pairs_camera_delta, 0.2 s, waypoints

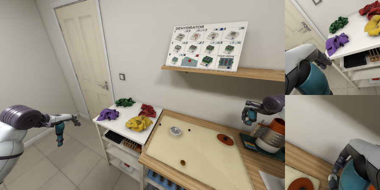R 695 181 648, -1 88 47, 54 -39 75, 6, tips 24 37 134, 27 72 135, 9 55 79. L -443 229 578, 0 88 47, -7 47 -88, 119, tips 21 14 152, 30 -130 154, 6 -130 154. Base. Camera 684, 0 -88 -47

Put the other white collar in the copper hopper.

R: position x=+53 y=-10 z=-21 rotation rx=+0.5 ry=-1.1 rz=-1.1 grip=-6 thumb thumb_x=+1 thumb_y=+5 thumb_z=-2 index index_x=+1 index_y=-4 index_z=-1 middle middle_x=+0 middle_y=+0 middle_z=+0 | L: position x=+0 y=+0 z=+0 rotation rx=+0.0 ry=+0.0 rz=+0.1 | base forward=+0 left=+0 turn_left=+0.0
